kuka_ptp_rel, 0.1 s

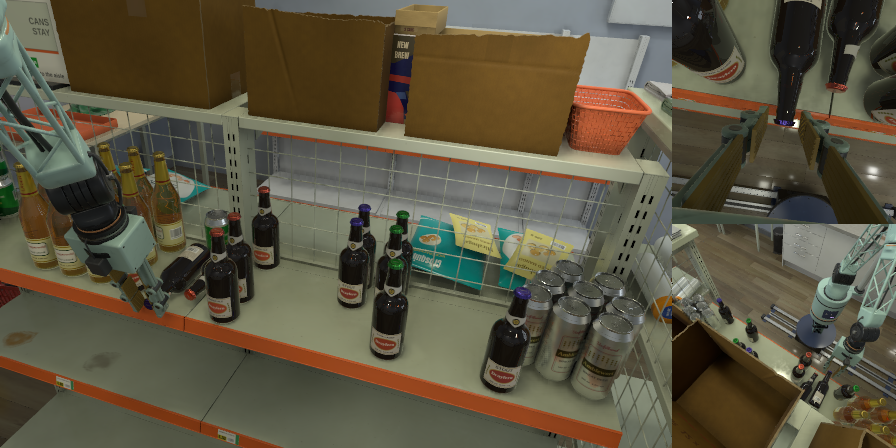R joints 6 24 122 -20 20 40, 721 -111 1009, 26 -14 -96, -47 -88 0, 46. Torso joints 91. Base. Camera -146 -315 1668, 85 -20 -49, -21 -98 4

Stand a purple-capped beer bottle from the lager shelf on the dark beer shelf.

PTP_REL {A1 -0.01, A2 0.13, A3 -0.11, A4 0.05, A5 0.13, A6 -0.06}
GRIP(5.7)
